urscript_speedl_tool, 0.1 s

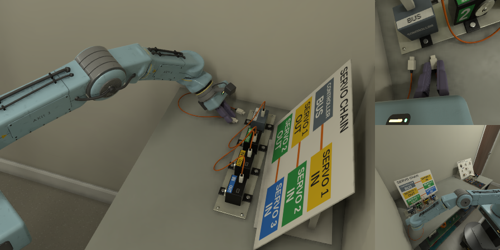R 117 839 920, 63 71 -32, -44 -1 -90, 13. Camera 855, -1 69 73, 100 1 0

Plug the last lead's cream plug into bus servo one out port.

speedl(in_tool([-0.002, -0.004, 0.000, 0.00, 0.00, 0.00]), a=5)
rq_move(255)
